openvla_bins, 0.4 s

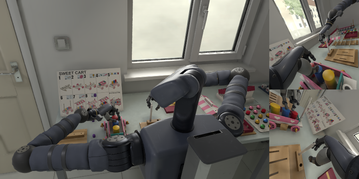R 118 109 1230, -9 83 55, -87 -33 36, 28, tips 15 26 125, 24 68 125, 6 68 125, -10 40 66, -22 39 60. L -103 160 1124, 53 59 61, -43 80 -41, 9, tips 15 -29 124, 15 -65 125, 7 -43 75, -10 -40 66, -22 -39 60. Base. Camera 868, 2 -85 -53

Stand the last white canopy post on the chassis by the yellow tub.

118 146 119 128 128 128 74 128 128 128 128 128 128 128 128 128 128 128 128 128 128 128 128 128 128 128 128 128 60 129 127 129 128 128 128 128 128 128 128 128 128 128 128 128 128 128 128
